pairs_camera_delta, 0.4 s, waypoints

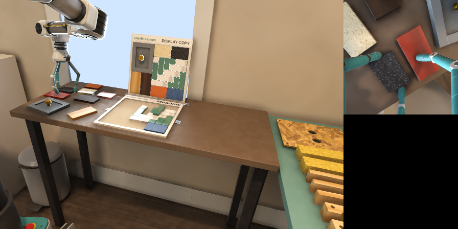R -558 -127 1168, -9 94 32, -96 0 -28, 86, tips 0 -52 200, 37 22 199, -45 28 200. Base. Camera 477, 5 -88 -47

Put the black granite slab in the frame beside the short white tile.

position x=+4 y=-15 z=-9 grip=-18 thumb thumb_x=+0 thumb_y=+8 thumb_z=-1 index index_x=-3 index_y=-2 index_z=-1 middle middle_x=+8 middle_y=-10 middle_z=-1 | base forward=+0 left=+0 turn_left=+0.0
